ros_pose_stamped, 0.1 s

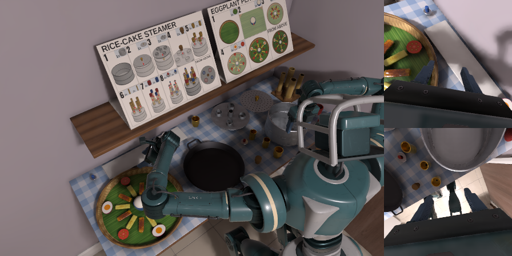R 335 -154 187, 0 0 -100, -4 -100 0, 76. L 508 497 58, 33 56 -76, 86 -51 0, 65. Base. Camera -276 567 1090, 63 -24 -74, -36 -93 0
right_pose: {position: {x: 0.3347, y: -0.1542, z: 0.1872}, orientation: {x: 1.000, y: -0.021, z: -0.002, w: 0.002}}
right_gripper: {position: 0.0760}
left_pose: {position: {x: 0.5078, y: 0.4968, z: 0.0577}, orientation: {x: -0.815, y: -0.464, z: -0.301, w: 0.173}}
left_gripper: {position: 0.0648}
base: {forward: 0.0000, left: 0.0000, turn_left: 0.000}

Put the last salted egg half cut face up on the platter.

right_pose: {position: {x: 0.3347, y: -0.1540, z: 0.1874}, orientation: {x: 1.000, y: -0.021, z: -0.002, w: 0.002}}
left_pose: {position: {x: 0.5435, y: 0.4535, z: 0.0569}, orientation: {x: -0.817, y: -0.457, z: -0.307, w: 0.171}}
base: {forward: 0.0001, left: 0.0000, turn_left: 0.000}
